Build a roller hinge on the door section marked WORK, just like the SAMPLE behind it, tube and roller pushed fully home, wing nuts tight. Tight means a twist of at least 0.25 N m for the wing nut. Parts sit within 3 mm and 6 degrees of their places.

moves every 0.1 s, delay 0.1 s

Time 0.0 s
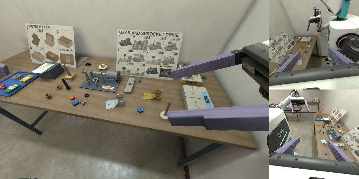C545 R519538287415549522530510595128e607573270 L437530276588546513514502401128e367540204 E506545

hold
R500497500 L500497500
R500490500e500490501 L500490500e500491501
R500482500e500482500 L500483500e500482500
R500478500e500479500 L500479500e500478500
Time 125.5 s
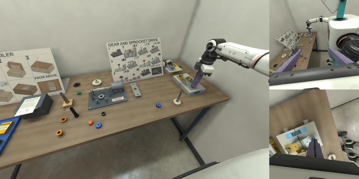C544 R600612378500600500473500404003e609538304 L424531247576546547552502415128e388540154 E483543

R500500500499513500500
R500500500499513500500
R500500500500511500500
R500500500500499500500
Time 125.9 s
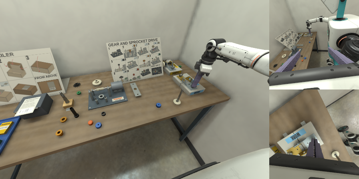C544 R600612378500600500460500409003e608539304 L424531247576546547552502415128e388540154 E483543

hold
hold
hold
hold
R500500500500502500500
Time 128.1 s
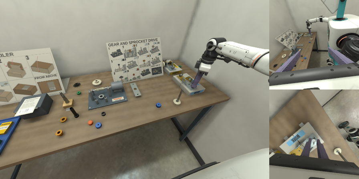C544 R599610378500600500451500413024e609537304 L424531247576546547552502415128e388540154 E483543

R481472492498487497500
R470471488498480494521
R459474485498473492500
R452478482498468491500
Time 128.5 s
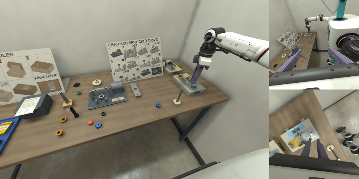C544 R589597374507600499474501404024e608533304 L424531247576546547552502415128e388540154 E483543

R449482481498467490500
R448485482500466489500e484489511
R447491483501466490500e482488511
R445495484503465491500
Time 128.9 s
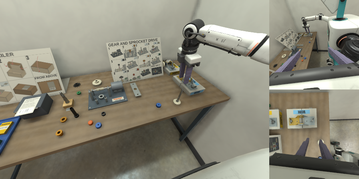C544 R566590366523597507526501403045e602528308 L424531247576546547552502415128e388541154 E483543

R444499484504465491500
R443502484506465491500
R442503484507464493500
R441503484507464494500
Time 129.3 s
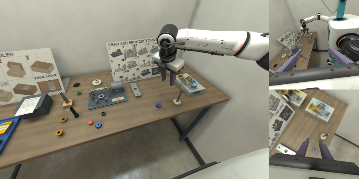C544 R541590359527592530573500432045e592526313 L424531247576546547552502415128e388540154 E483543

R440503484509465495500e474495510
R439502484510465497500e474494508
R437501484510464498500
R437502483510464499500
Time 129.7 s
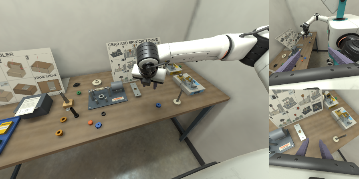C544 R514590351511584554598500480045e579524317 L424531247576546547552502415128e388540154 E483543

R436502482510464501500
R435501481510464503500e485503504
R435501480510464505500e488504503
R436501479510464506500e492509503
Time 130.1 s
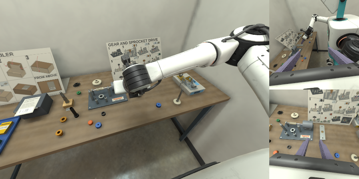C544 R484591343476574563593500536045e571526320 L424531247576546547552502415128e388540154 E483543

R437501478508465507500e493510502
R438501478507466507500e494511502
R443505478506467508500e495517502
R447511479505469509500e494522502
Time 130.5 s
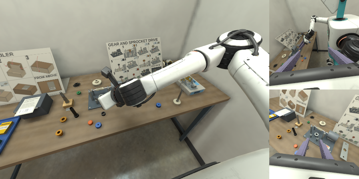C544 R454592331435561545557500582045e567531321 L424531247576545547552502415128e388540154 E483543

R454521482504473509500e491527502 Le500500501
R461531484502477507500e491536501
R472534488501483505500e495545498
R483535494501489504500e497546495
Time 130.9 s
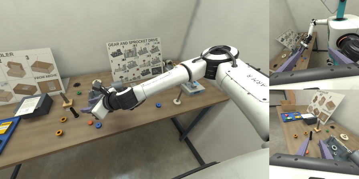C544 R437603323418553523527500596045e562546321 L424531247576546547552502415128e388541154 E483543

R491526499501495503500e500535494
R497516501e502521496
R500507501500500501500e502510498
R501502502499500500500e502504499
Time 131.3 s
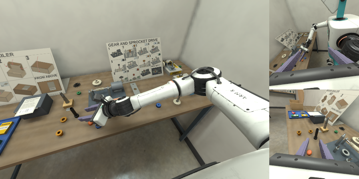C544 R433612321415550517520499598045e562556319 L424531247576546547552502415128e388541154 E483543

Re501499500
hold
hold
hold
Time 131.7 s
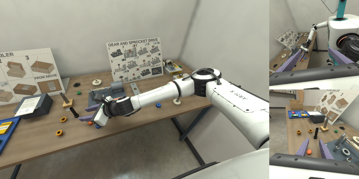C544 R434613322415550517520500598045e562556319 L424531247576545547552502415128e388541154 E483543

hold
R496502502
R491504504e493509498
R485508506e488516496
R479512508501501500500e482520494
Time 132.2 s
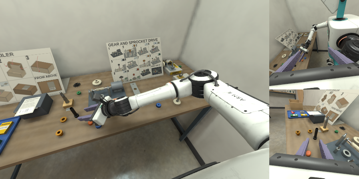C544 R430614324415550517520500598045e559559318 L424531247576546547552502415128e388541154 E483543

R476513509e479521492
R476513508e477517492
R479512506e478510494
R482511505e481506495
